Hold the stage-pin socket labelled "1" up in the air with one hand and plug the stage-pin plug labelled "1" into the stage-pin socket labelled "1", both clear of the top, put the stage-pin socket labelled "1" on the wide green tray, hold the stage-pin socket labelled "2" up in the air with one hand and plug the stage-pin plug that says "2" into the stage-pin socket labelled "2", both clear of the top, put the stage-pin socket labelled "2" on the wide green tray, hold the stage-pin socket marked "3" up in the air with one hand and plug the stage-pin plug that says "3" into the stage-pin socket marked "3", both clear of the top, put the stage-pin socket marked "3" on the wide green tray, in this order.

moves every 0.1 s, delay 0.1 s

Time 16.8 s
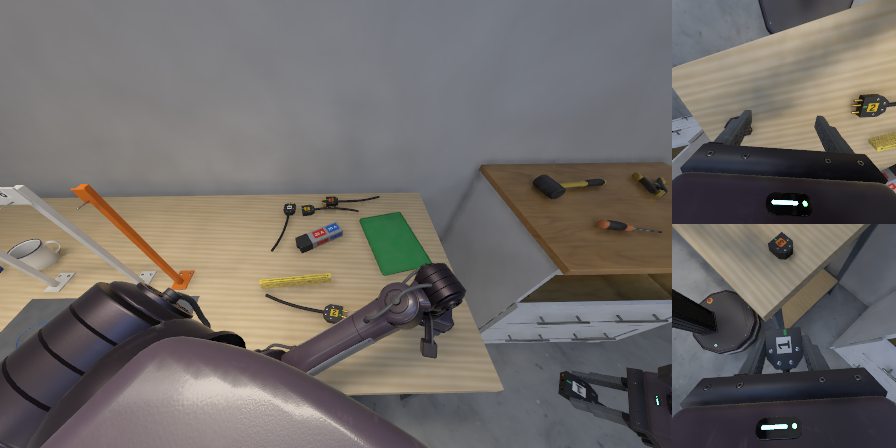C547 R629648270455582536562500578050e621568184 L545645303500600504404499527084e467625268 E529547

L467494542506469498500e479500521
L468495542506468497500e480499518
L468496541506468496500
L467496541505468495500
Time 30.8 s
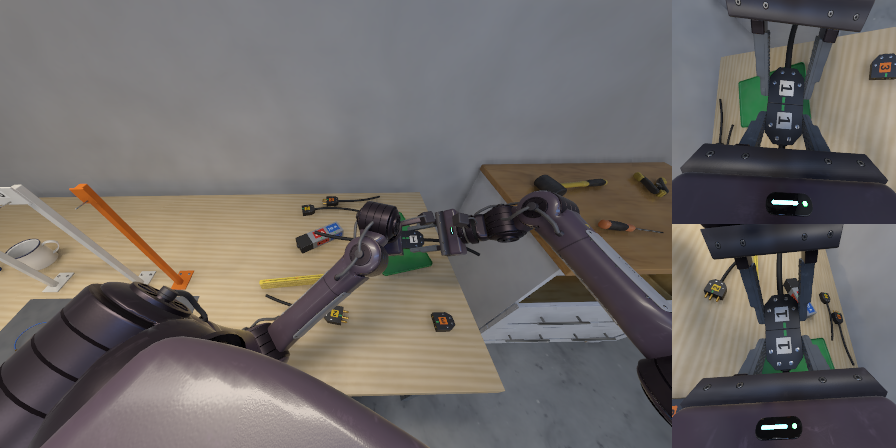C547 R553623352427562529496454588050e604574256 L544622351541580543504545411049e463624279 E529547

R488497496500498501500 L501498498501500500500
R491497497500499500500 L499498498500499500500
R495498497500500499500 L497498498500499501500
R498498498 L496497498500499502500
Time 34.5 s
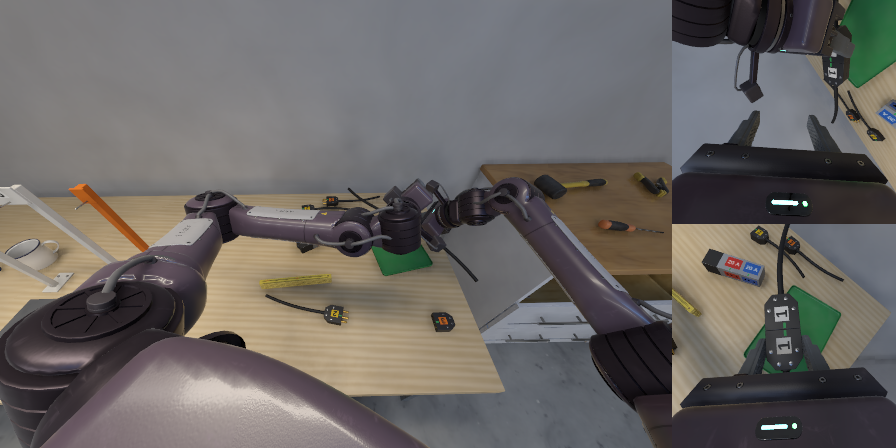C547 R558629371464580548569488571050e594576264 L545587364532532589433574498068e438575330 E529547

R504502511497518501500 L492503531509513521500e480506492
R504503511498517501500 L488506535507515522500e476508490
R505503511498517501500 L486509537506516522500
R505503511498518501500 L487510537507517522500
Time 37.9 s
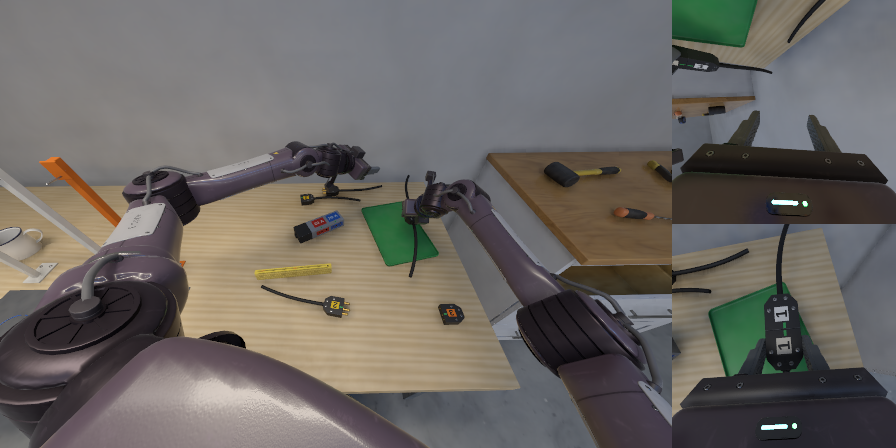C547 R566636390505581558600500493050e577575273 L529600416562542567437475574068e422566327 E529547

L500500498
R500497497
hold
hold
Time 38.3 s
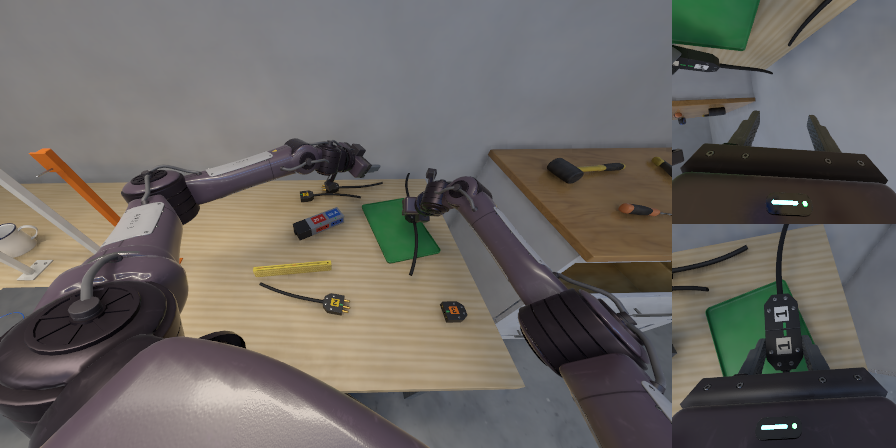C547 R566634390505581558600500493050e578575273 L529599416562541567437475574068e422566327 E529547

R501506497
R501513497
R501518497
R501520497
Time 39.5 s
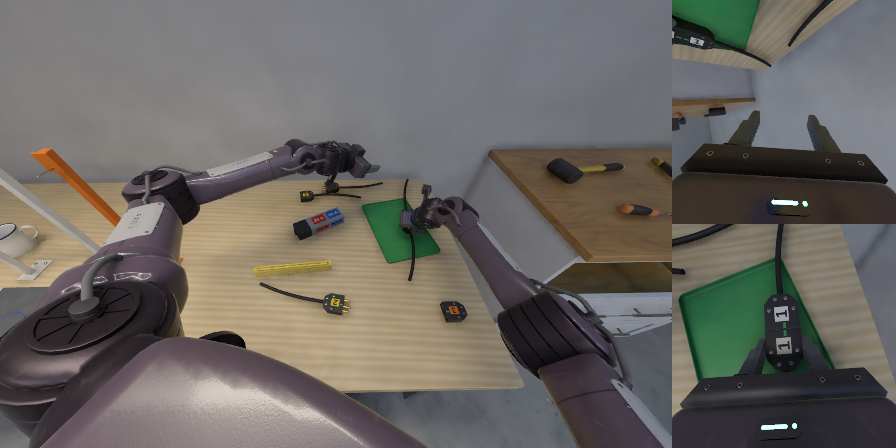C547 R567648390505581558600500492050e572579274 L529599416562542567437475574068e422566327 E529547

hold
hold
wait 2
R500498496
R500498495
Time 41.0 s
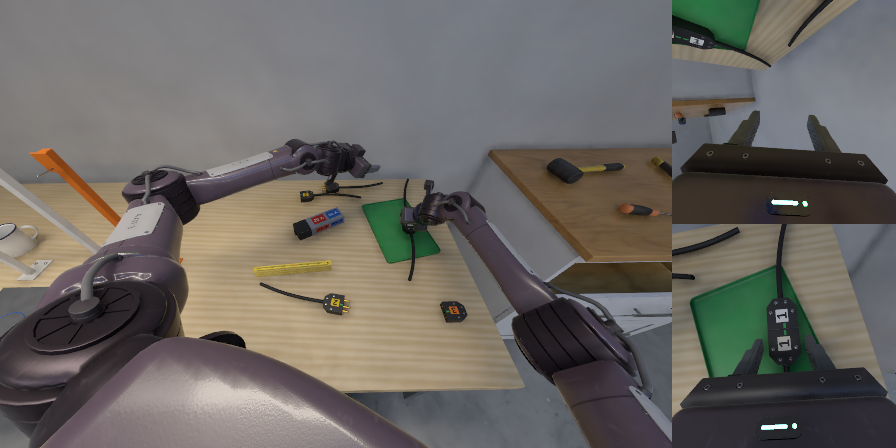C547 R567641388505581558600500492060e578579271 L529599416562542567437475574068e422566327 E529547

R499461485
R499466485
R499473487
R499485492
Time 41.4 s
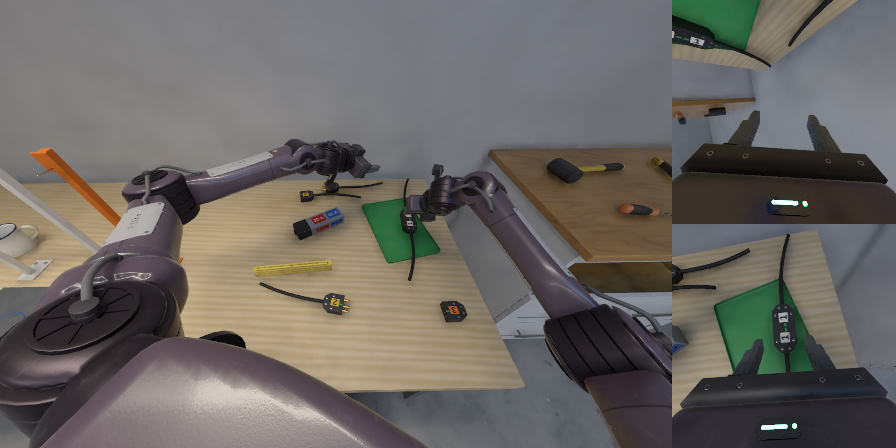C547 R566625383505581558600499492060e586577269 L529599416562542567437475574068e422566327 E529547

hold
R500499499
hold
B500500499
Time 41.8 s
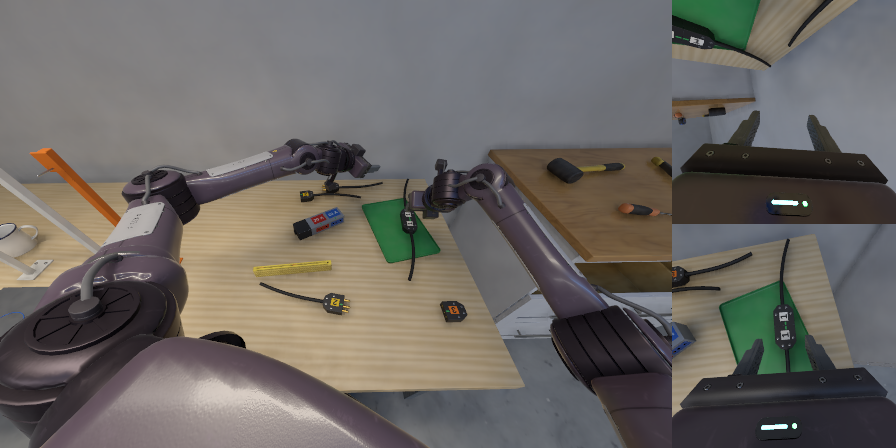C547 R566621381505581558600500492060e587576269 L529599416562542567437475574068e422566327 E529547

B498503490
B494509474
B489515457
B486519445
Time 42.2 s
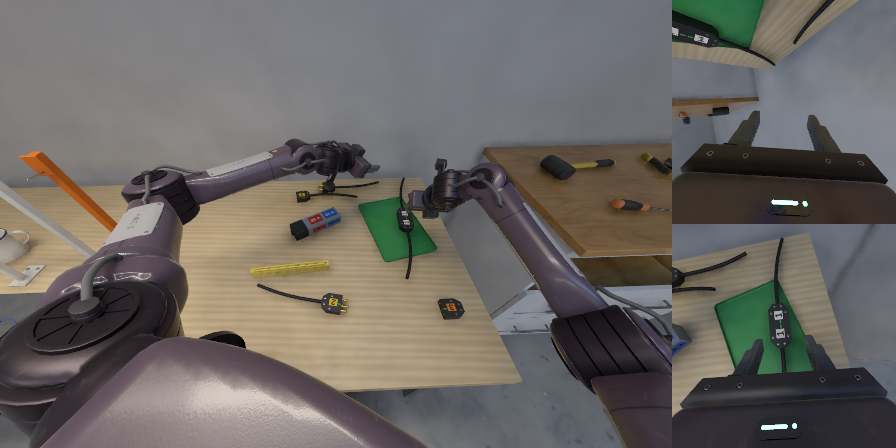C547 R566621381505582558600500492060e586576268 L528599416562542567437475574068e421566327 E529547

B485522439
B486522438
B487520444
B490516454
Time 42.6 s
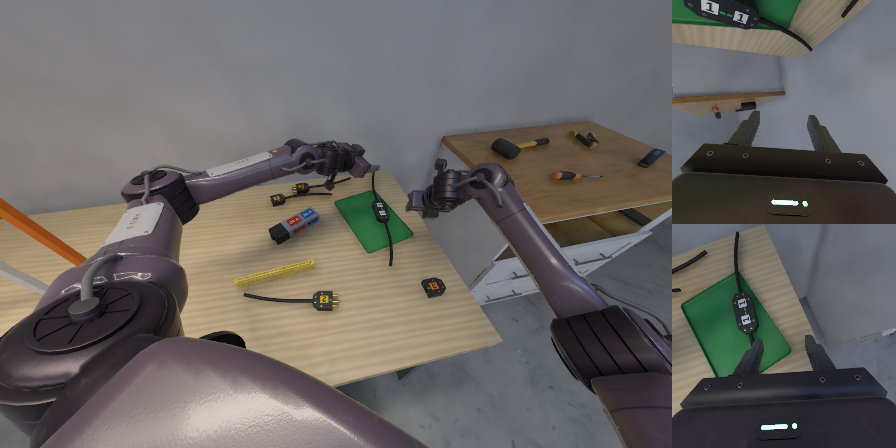C547 R566621381505581558600499492060e587576269 L528598417562541567437475574068e422566327 E529547

B493510470
R501499498 B497504488
hold
hold
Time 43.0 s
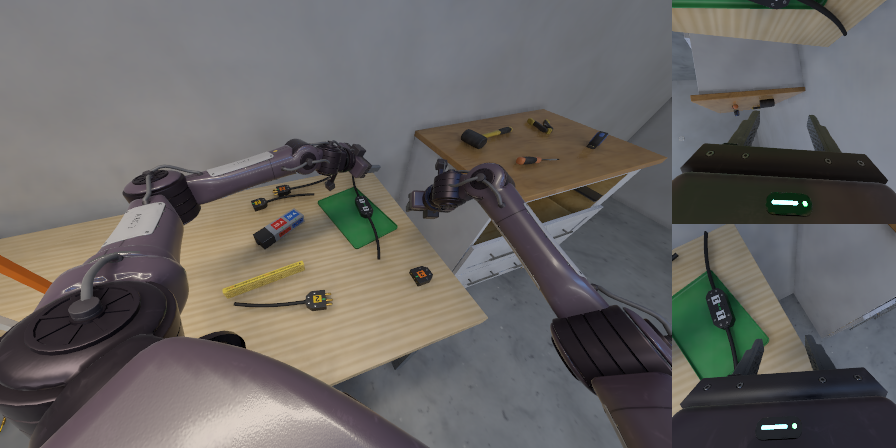C547 R566621381505581558600500492060e587576269 L529599417562542567437475574068e423566327 E529547

hold
hold
hold
R493499492499496502516 L491501498504504505510
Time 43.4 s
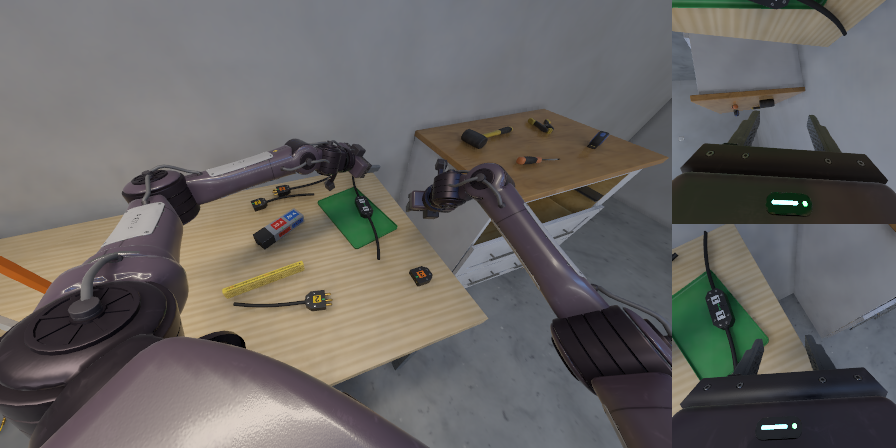C547 R566621381505581558600500492060e587576268 L529599416562542567437475574068e422566327 E529547

R485500485499492504500 L480505499508509511500
R478501479499489505500 L471508499511513516500
R473501475498486507500 L465509499514515520500
R471501474498485508500 L462510499515517521500
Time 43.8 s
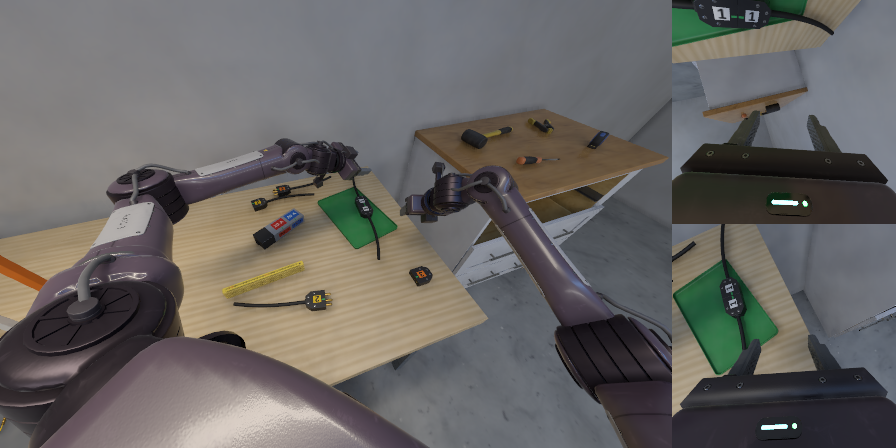C547 R560622376495582557600504502075e589579266 L521601416563544564451459577069e417564325 E529547

R470501473499484508500 L461512499515518521500
R469501472499484508500 L461511500516519520500
R470500473499484509500 L462510500516520519500
R470500472500484509500 L460511500516520519500
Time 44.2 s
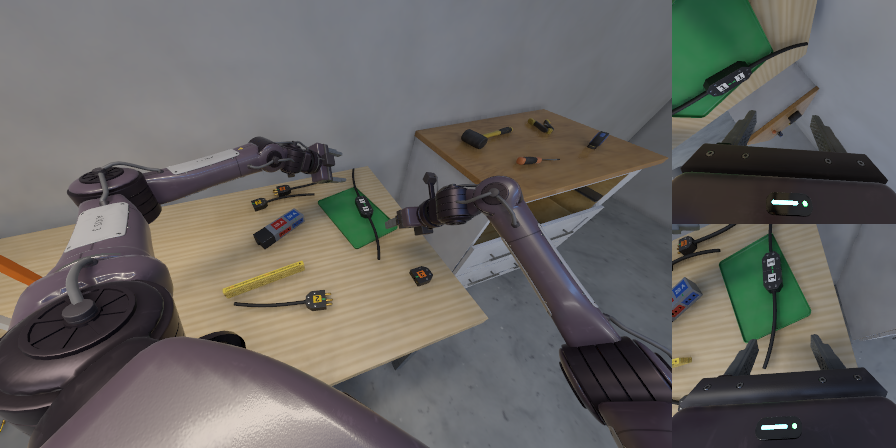C547 R547622365473582551595516525076e591585262 L504606417565550557490431572078e409560320 E529547

R469500472501484509500 L460511499516520519500
R469500472501484509500e503508492 L460511499517521519500
R471500472501484508500e507502493 L461511499517522518500
R472501473502484505500e504501496 L461511499516521517500
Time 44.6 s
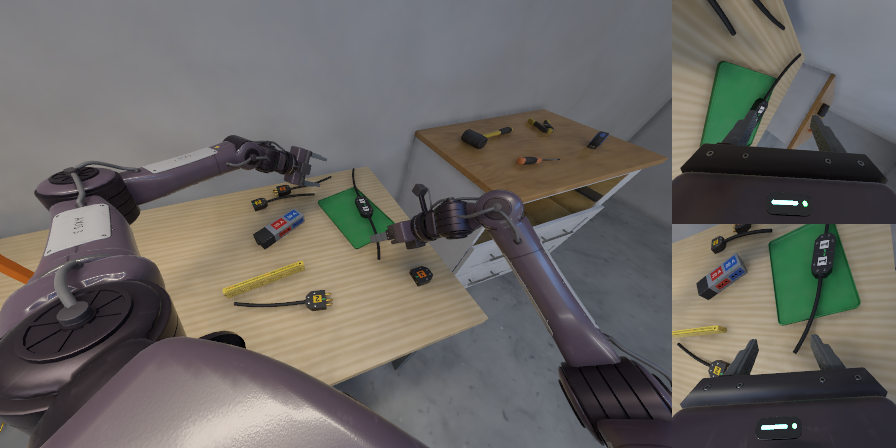C547 R533623353450576542583528548076e593590257 L486612417566556550532419549078e404557316 E529547

R472501475503483502500e502498500 L461511499516521517500
R473503477504483497500e501491506 L461511498516521518500
R475504479504482492500e498487511 L461510498517521518500
R476504480505481489500e496481517 L462509497517522518500
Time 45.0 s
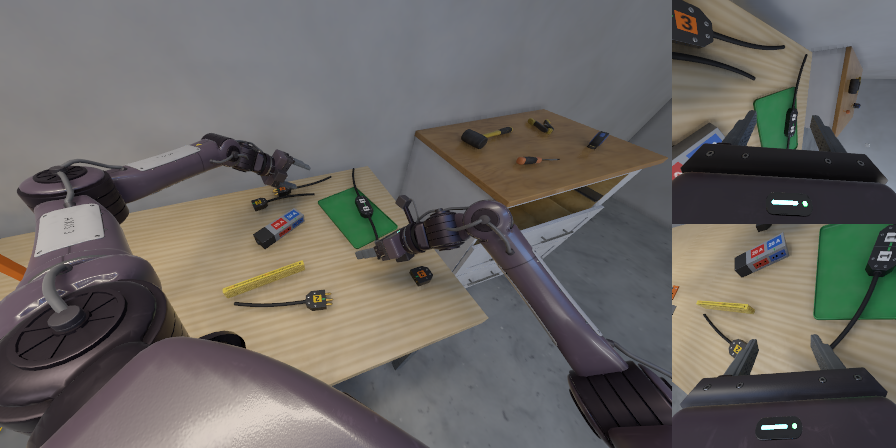C547 R521624342440573531568527568076e595590256 L468617417565563543564424514078e402555314 E529547

R476505481505480488500e494478519 L462510497516522518500
R477506481504480488500e491474521 L462510497515522517500
R477505480504479488500e488475521 L462510497515522517500
R477505481504479489500e486473521 L462510497515523517500
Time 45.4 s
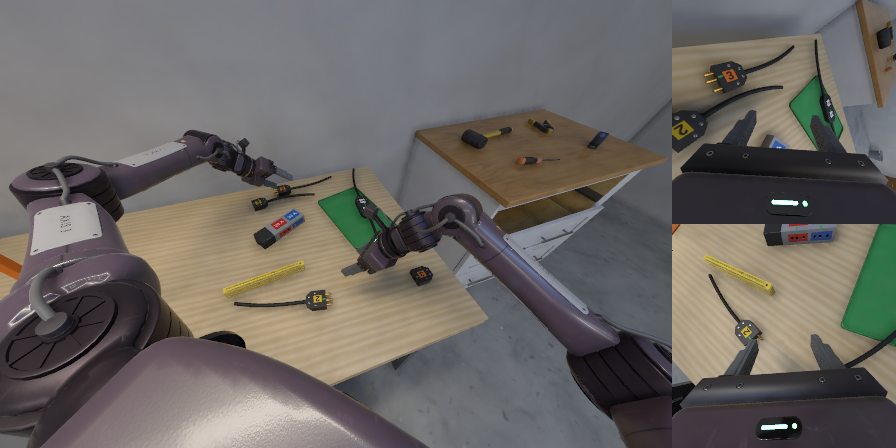C547 R510627334446582519548511587076e593581263 L451622416561570538579445473078e402554314 E529547

R477505480503478490500e481474521 L462510496514524517500
R477504481502478490500e478472520 L462509497514525516500
R477505481502478491500e475470520 L462509497513525515500
R479504482502480493500e475469518 L465509497512523514500
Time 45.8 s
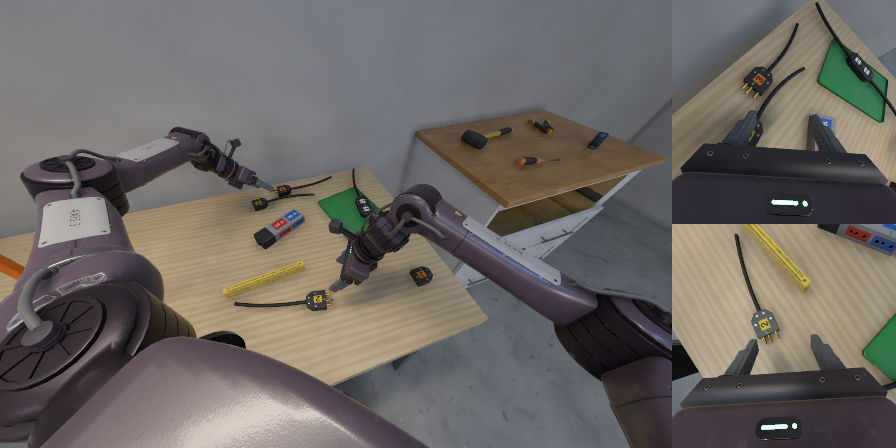C547 R498629325457590505513501599076e583566274 L432628415555577531570478432078e406552318 E529547

R482503484501482494500e476469514 L470507497510520512500
R488502488500487495500e479480509 L478504496507515509500
R493501492500492497500e484492506 L487502497505510505500
R497500495 L495500497
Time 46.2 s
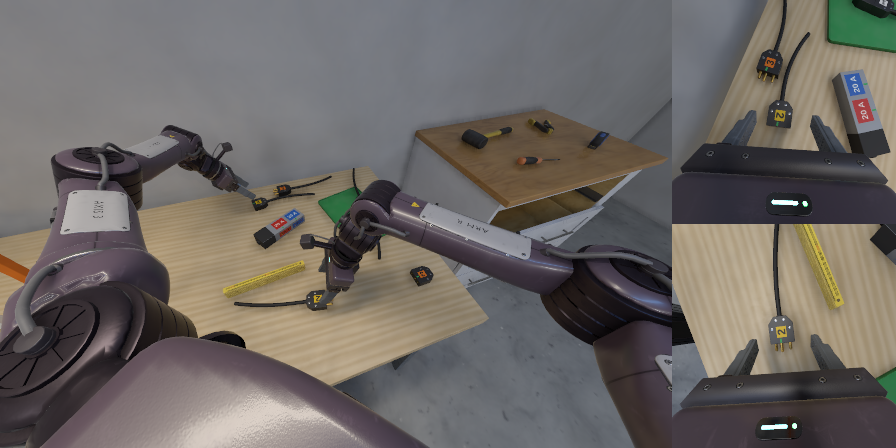C547 R492631320464593497490499600076e577557278 L420631415551582528552497414078e410552321 E529547

R500499498500499500500 L500499497500501501500
L501498498500500501500
R500499498 L501499498
R500501498 L501500497
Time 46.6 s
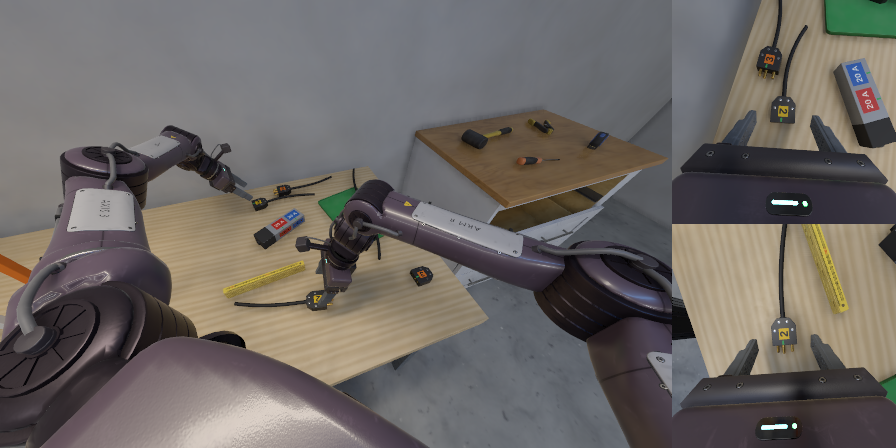C547 R491631319465594496487499599076e575556278 L419631415550582527548500412078e411552322 E529547

R499506498 L502505497
R498513498 L505511498
R497519498 L507517498
R496522498 L508521498500499499500
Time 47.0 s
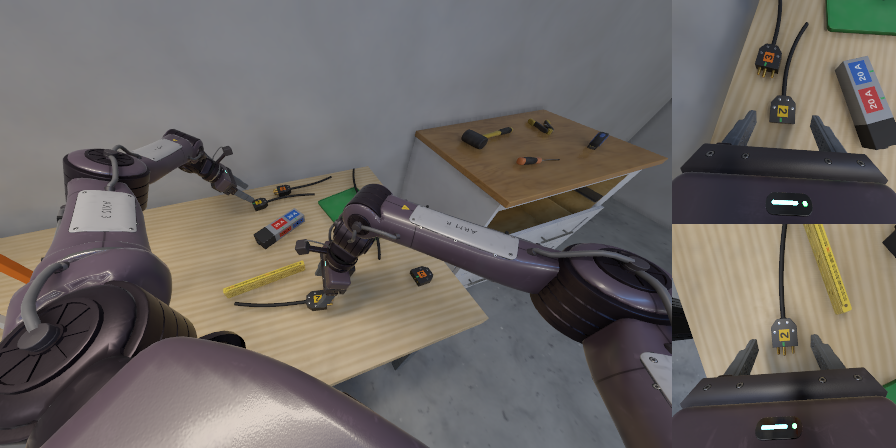C547 R491634319465594496487500599076e574558279 L420634415550582527548500412078e411553322 E529547

R496523498 L508522499
R497522498 L508521499500500500500
R498518498 L507517499
R498515498 L505512499
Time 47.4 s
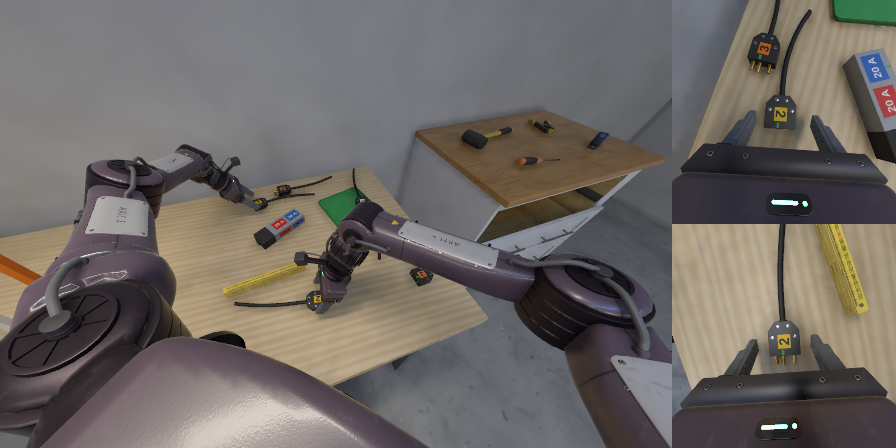C547 R489644318465594496487500599076e572563278 L423644415550582527548499412078e414559323 E529547

R498510498 L504508499
R499507498500500499500 L503506498
R500503498
hold
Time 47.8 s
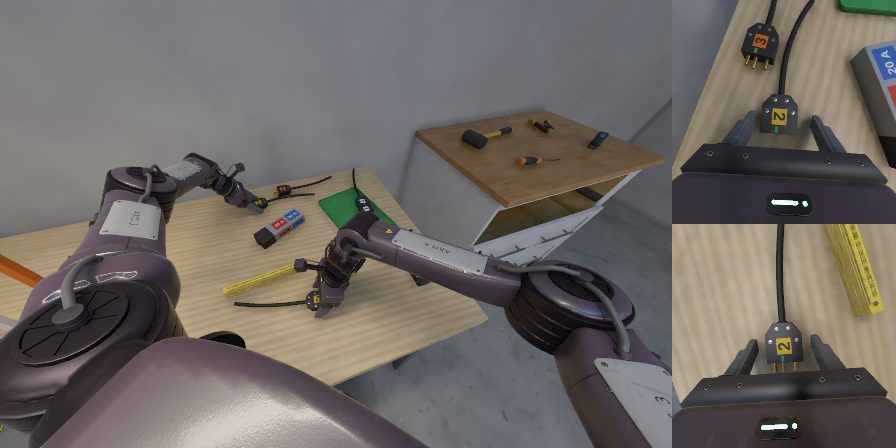C547 R488650318466594495487500599076e570566278 L424650416550582527548499412078e416563324 E529547

hold
R501499499500500500460 L501498497500500500460
R501499499500500500460 L501498497500500500460
R500499499500500500460 L501498498500500500460
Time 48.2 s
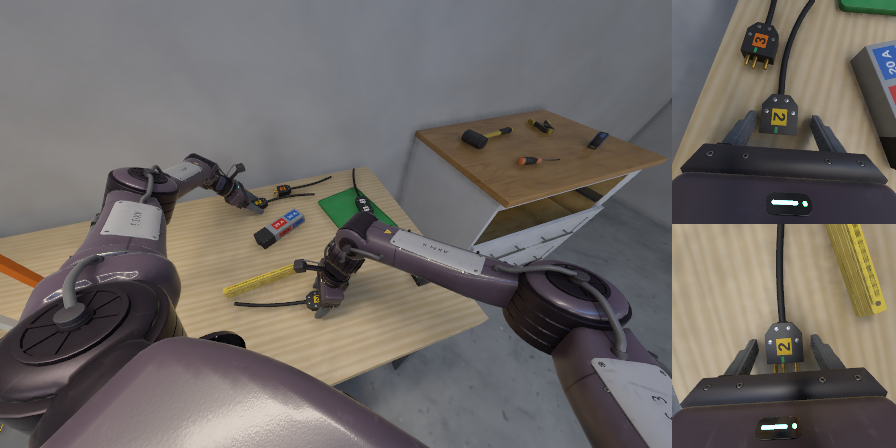C547 R488650318466594495487500599072e570566278 L424650416550582527548499412075e416563324 E529547

R500499498500500500460 L501498498500500500460
R500499498500500500460 L501499497500500500460
R501499498500500500490 L501498497500500500460
R501499499500500500490 L501498497500500500490
R500499499501500500490 L501498497500500500490
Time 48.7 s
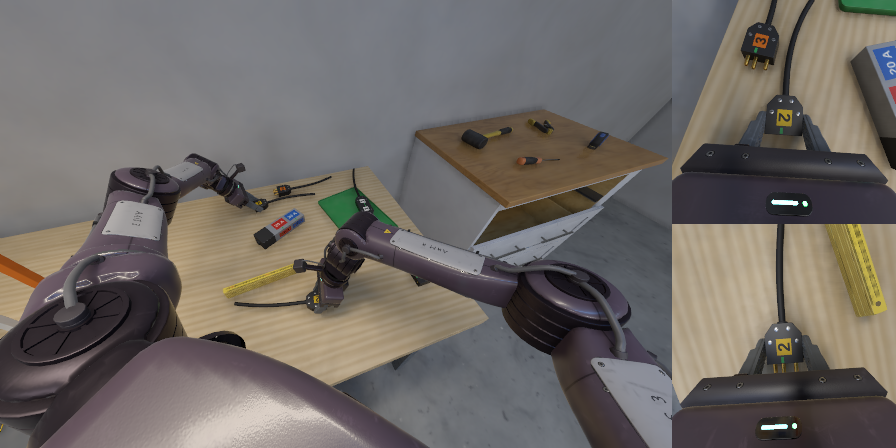C547 R488650318466594495487500599049e570566278 L424650416551582527548499412050e417563324 E529547

L501498497500500500490
hold
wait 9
R501500500 L501497496
hold
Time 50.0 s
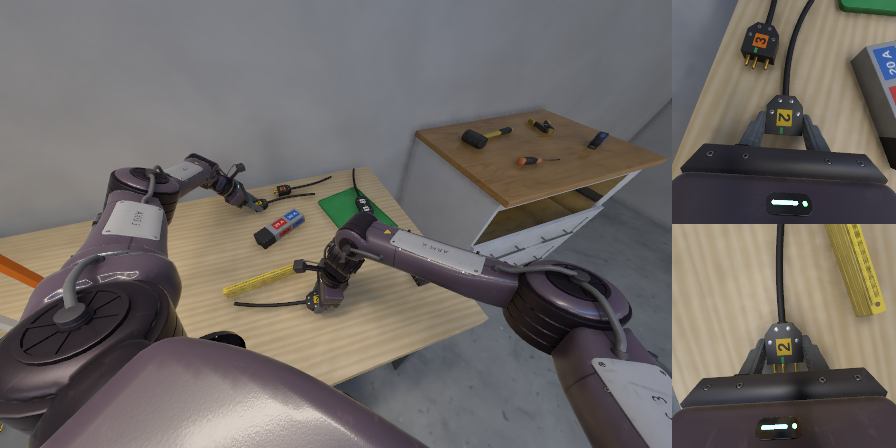C547 R488650318466594496487500599049e570566278 L424650416551582527548499412049e417563324 E529547

R501500500500500500500
L501498497
R501500499
hold
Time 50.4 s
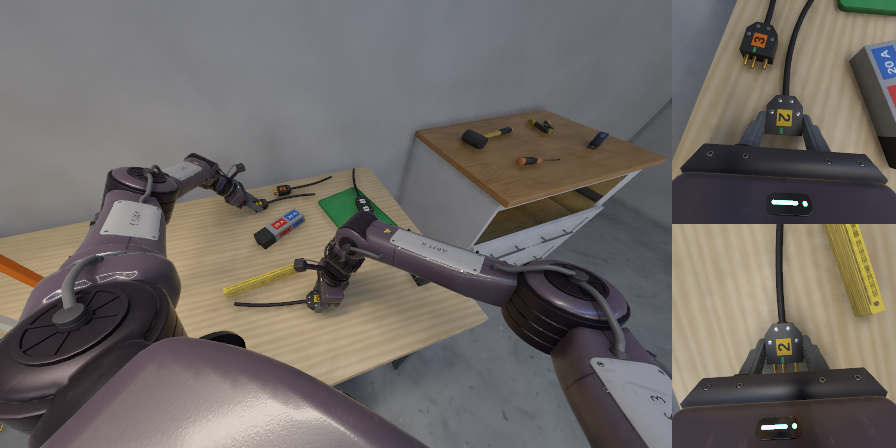C547 R488650319466594495486500599049e569566279 L425650416551582527548499412049e416562324 E529547

R501498499 L501496497
R501489499 L502486494
R500476498 L504474491
R500464497 L505462486
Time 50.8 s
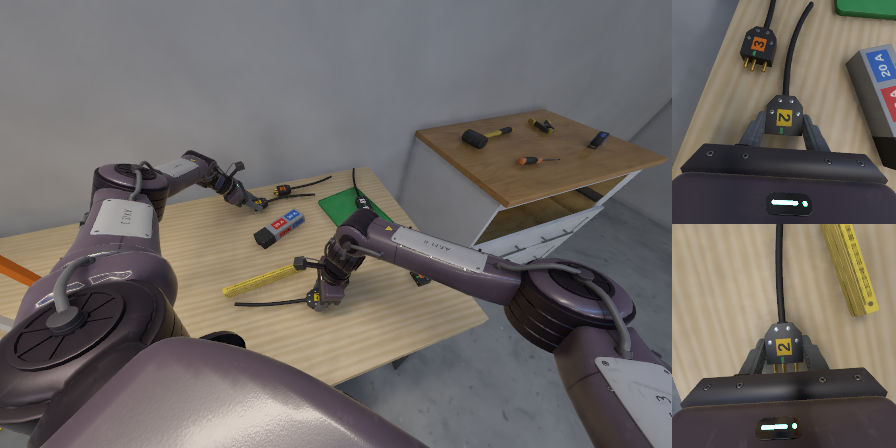C547 R488647319466594496487500599049e570565278 L425646414550582527548499413049e414560323 E529547

R500455498 L506454482
R500452499500499501500e502474501 L509451480500500499500
R501453499501499502500e505466502 L512452480499499498500
R502461500503497504500e511472499 L519460480497497495500
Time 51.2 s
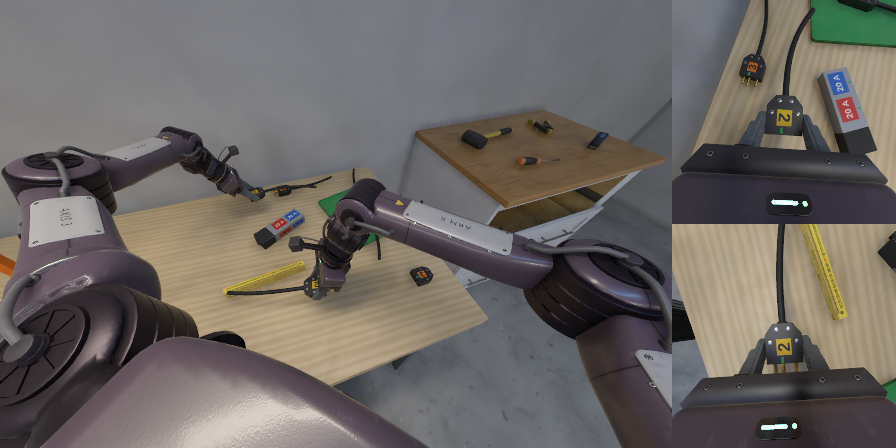C547 R488628319465594496486499599049e572557279 L428627408551582528549499413049e402550314 E529547

R504470501505494507500 L528470479494496491500
R506480503508492511500 L538480478491494486500
R507488504511490514500e531515489 L546488477489492483500
R508492503513489515500 L549492476488492482500
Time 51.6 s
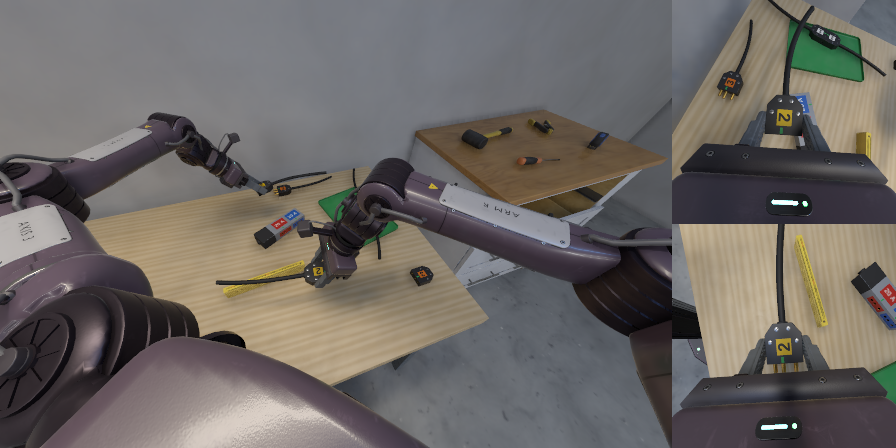C547 R490616320454589501477487596049e581549277 L442616399561575524554482418049e396550307 E529547

R508492503514490515500 L550492476487492481500
R507493503515490514500 L549493475486493481500
R507493504515491514500 L549493476485493481500
R508492504516491514500 L549493476484494482500
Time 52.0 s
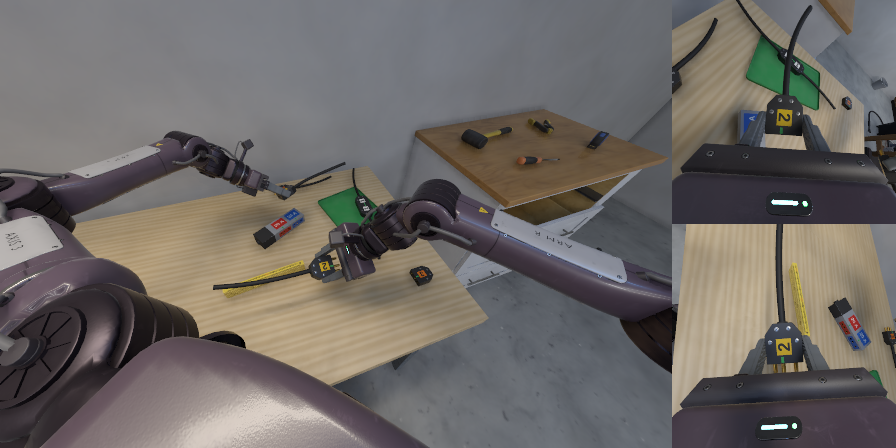C547 R493613323433573511468458585049e598559267 L466613388579559517553447434049e392552302 E529547

R509492504517492513500 L549493476484495482500
R509492503517493513500 L549492476484496483500
R509492503517493513500 L549492475483497483500
R509491503518494512500 L549492475482498483500e509500514
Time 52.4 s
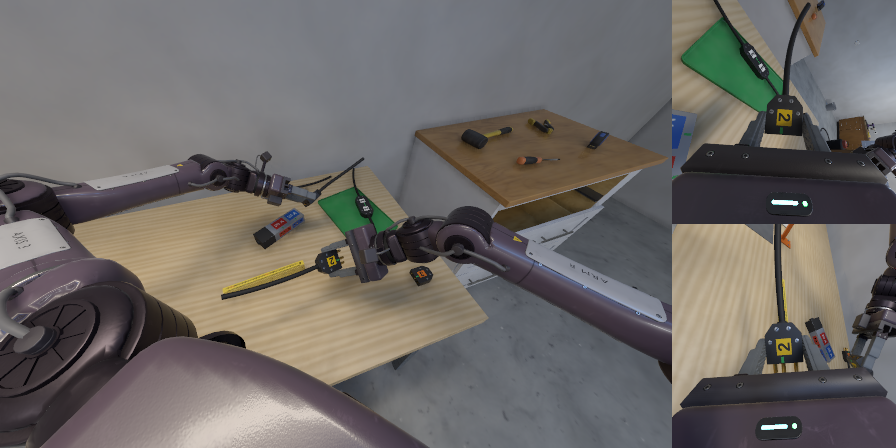C547 R496610325420557518469434569049e605565260 L485610380590543511542423451049e392553302 E529547

R509491503519495512500 L548493476481499484500e513500519
R509492503519496512500 L548493476482500484500e517502523
R510492504520497511500 L548493475482500484500e519504524
R510491504520498511500 L547492476481501485500
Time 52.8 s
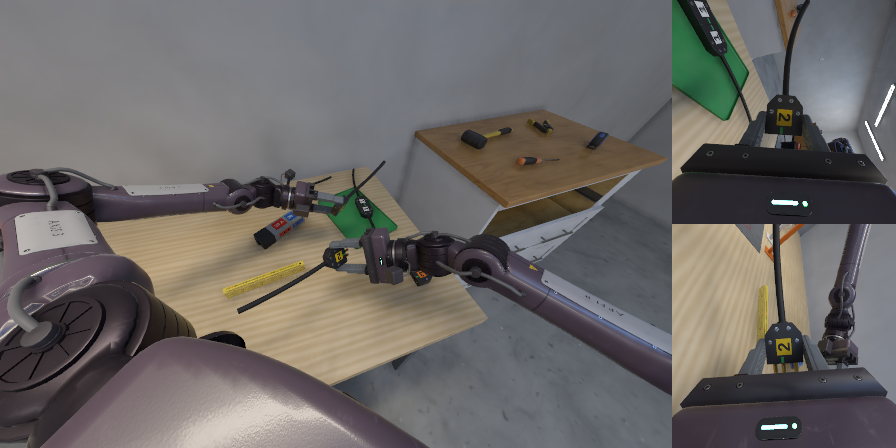C547 R500607327410535525478413544049e610572251 L507608370598521502521405477049e396553309 E529547

R510491503519499511500 L546493475481503486500
R511492504517500510500 L539493476483503488500
R512494507515500508500 L530493478486503490500
R512496510510500505500 L516495481491502493500
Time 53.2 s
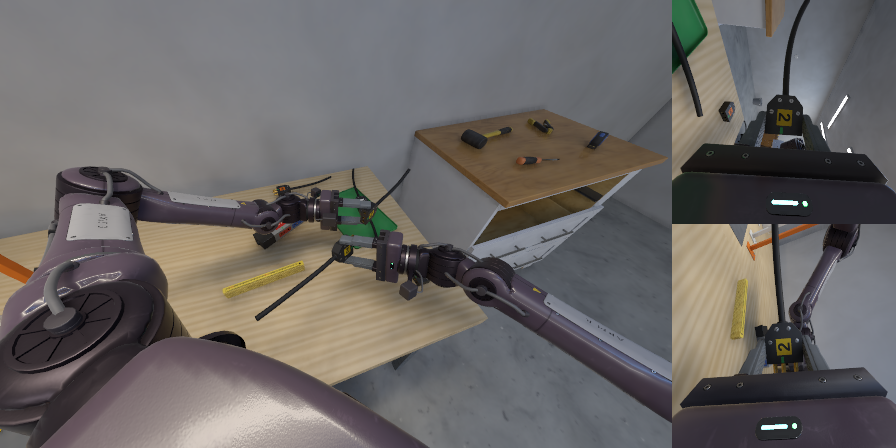C547 R505603330406511531493401515049e612579243 L526605359600500495500400506049e407559319 E529547

R513498513505500503500 L504497483495501496500
R512498512 L497497486
R509499510501501500500 L494498489
R507499507 L495498492
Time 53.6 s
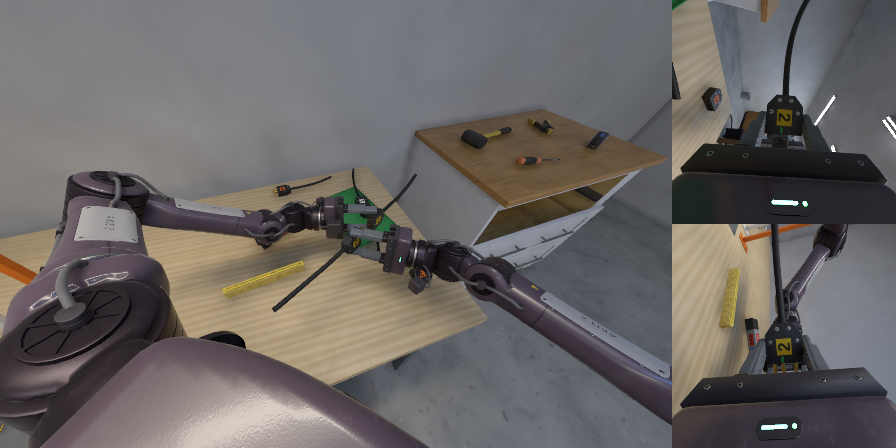C547 R510603335405507531496401511049e611580244 L527604353600496494497401511049e407560318 E529547

R504499502 L498499495
R502499500
hold
hold
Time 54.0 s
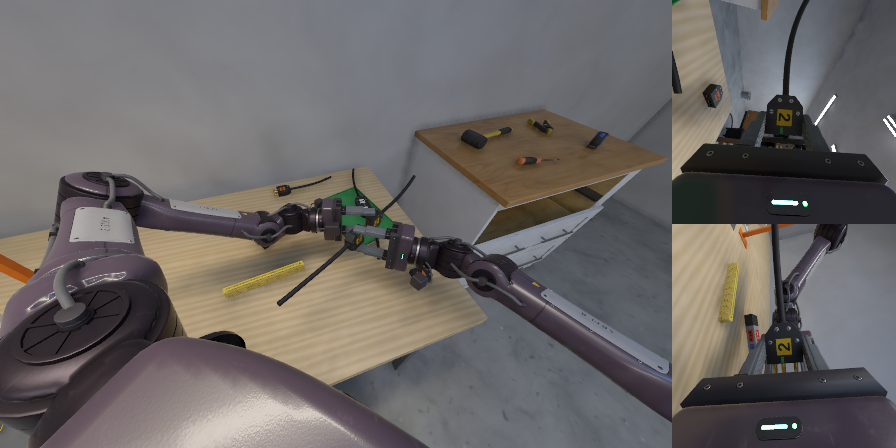C547 R511603337406507532496401510049e611580245 L526604352600496494497401511049e405560317 E529547

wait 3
L499499500
hold
L500499499
hold
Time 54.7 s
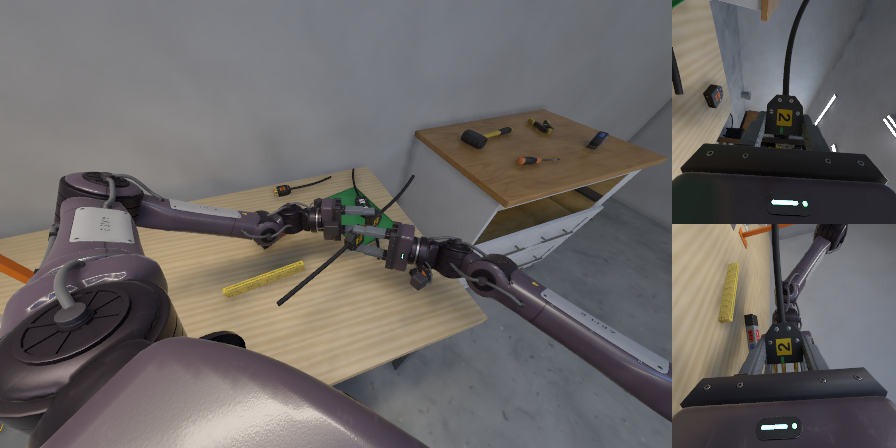C547 R511603337406507532496401510049e611580245 L525604353600496494497401511049e405560317 E529547

hold
R502499501501500502500
R504499503
R506499505501500502500
R507499507501500502500 L500499498
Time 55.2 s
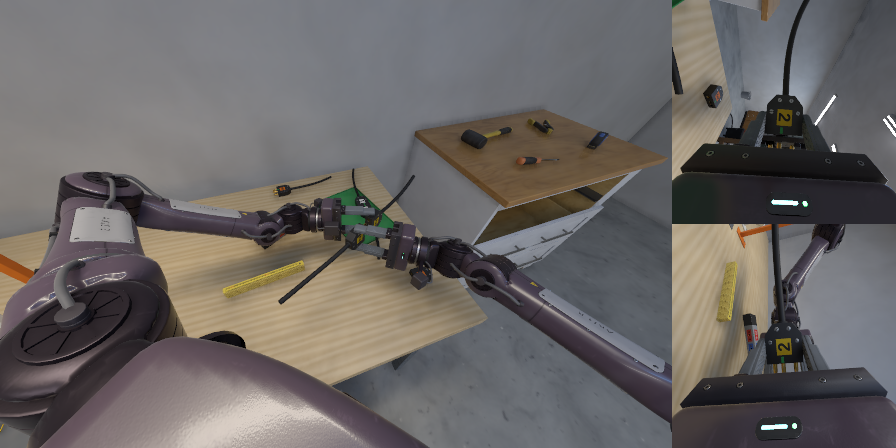C547 R512603338405506532497401510049e611580245 L525604353600496494497401511049e405560317 E529547

R506500507 L499499497500501499500
R507499507501501500500 L498499497
R509500507 L497499497500501500500
R510500507501503499500 L497499495499502501500
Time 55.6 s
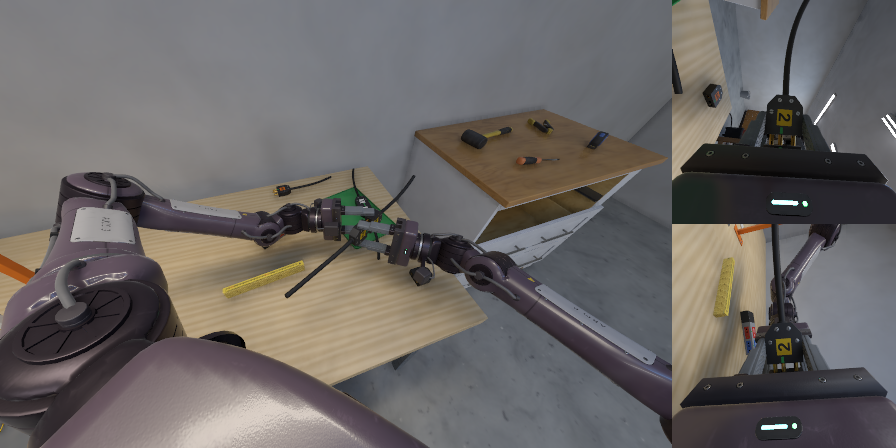C547 R514603341405504531499400509049e609580247 L525604352600495494496401511049e405560317 E529547

R511500507 L496499494499503500500
R511500507501504500500 L495499494
R512500508500504500500 L495499494500503499500
R513500509499505500500 L494499493500503498500
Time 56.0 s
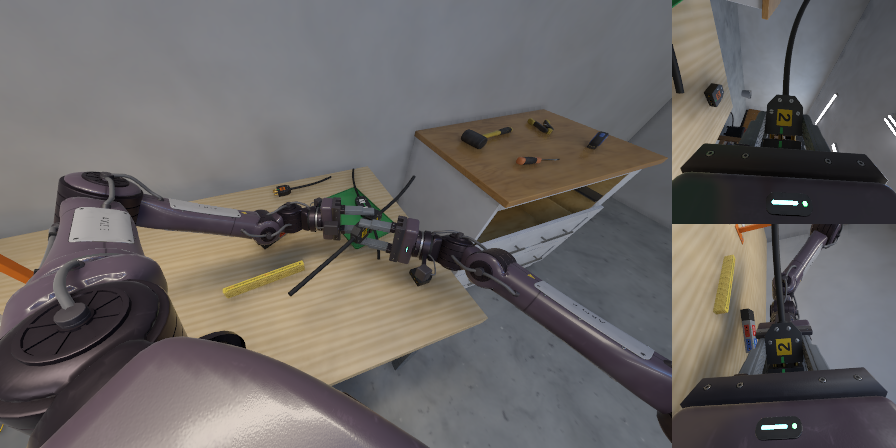C547 R515603343405504531499400508049e609580248 L525604353600497493497401511049e405560317 E529547

R514500509 L494499492501503498500
R514500508500505501500 L494499491
R515500509500506500500
R515500510501506499500 L494499491498504500500
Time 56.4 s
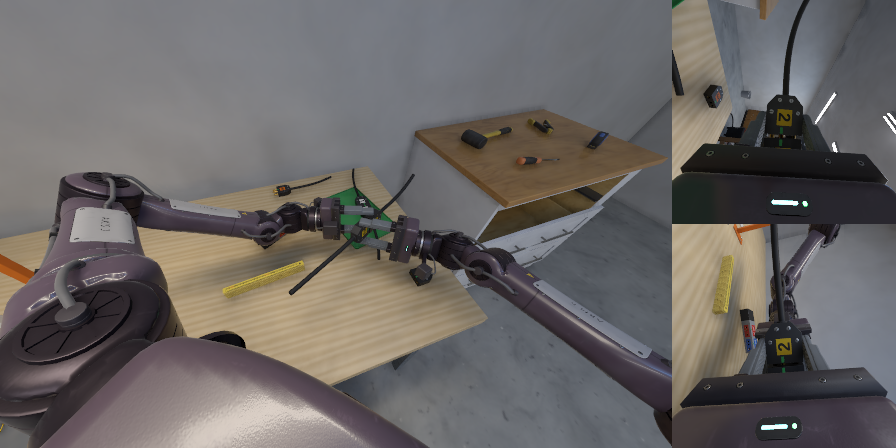C547 R515603343405503531500400510049e609580248 L525604353600496493496400509050e405560317 E529547

R516501510502505498500
hold
R514500509500505500500
L495499492500503499500
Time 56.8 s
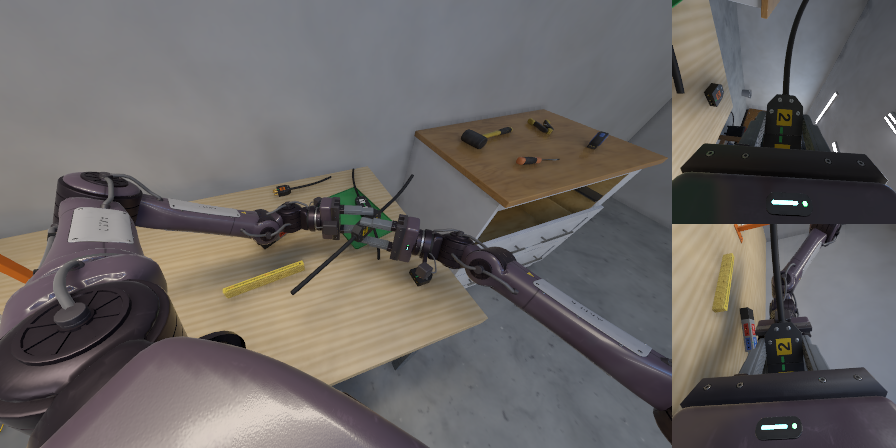C547 R516603344405504531499400509049e608580248 L525604352600496492497401510050e405560317 E529547

R515500509500506500500
L495499491500503498500
hold
R514500508501505499500 L495499491499503500500
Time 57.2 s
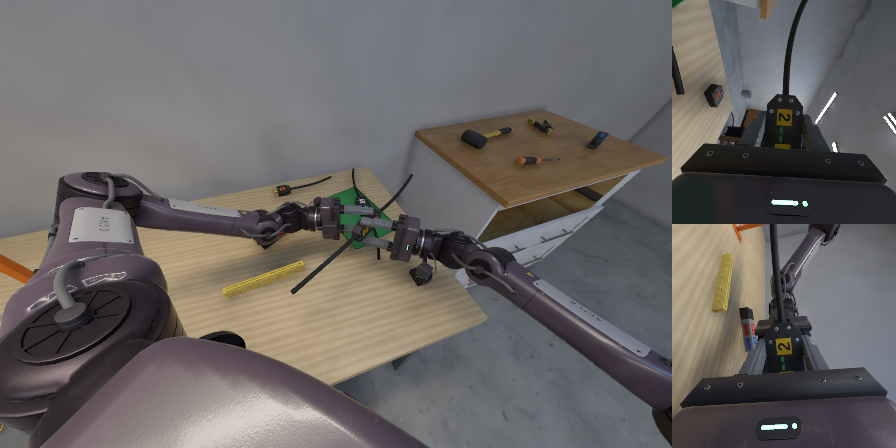C547 R516603344405504531499400509049e608580248 L525604353600496492497401510050e405560317 E529547

hold
R514501508501505499500 L495500491498503500500
R513501507 L496500492498503499500
R511500506501504499500 L497499493499502499500
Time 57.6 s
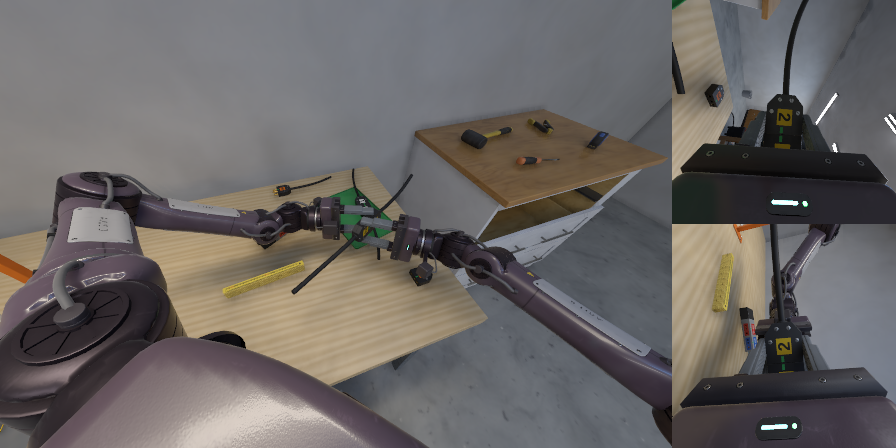C547 R516603344405504531499400509049e608580248 L525604353600496492497401510050e405560317 E529547

R509500504500503500500 L498499494500501499500
R506500502500502500500 L500499496500500499500
R503499500500501500500 L501499497500500499500
R501498498 L502499498500499499500
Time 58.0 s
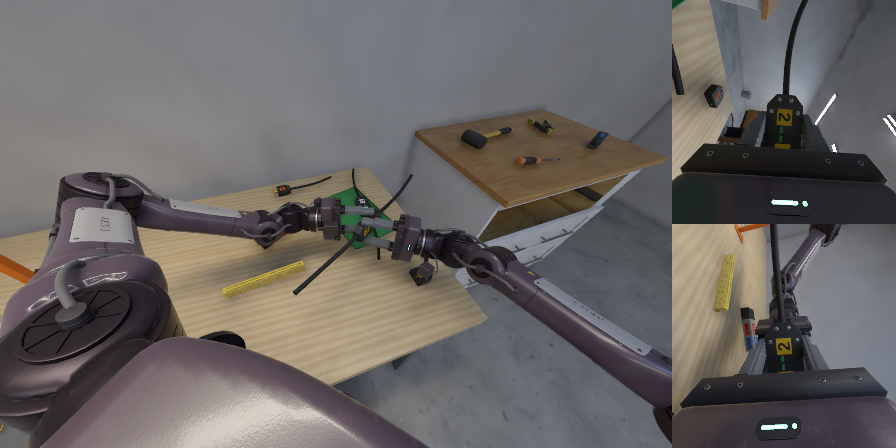C547 R517604344405504531499400509049e608580249 L525604353600496493497401510049e405560317 E529547

R499498497501500501500 L502499499
R498498497 L502498499500498500500
hold
hold
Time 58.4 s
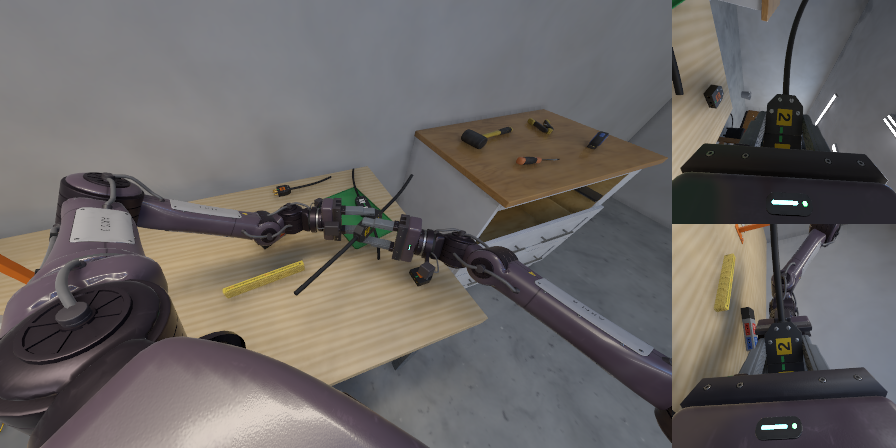C547 R517604344405504531499400509049e609580248 L525604353600496494497401510050e405560317 E529547

L502499500
hold
R498498497500500500519
hold
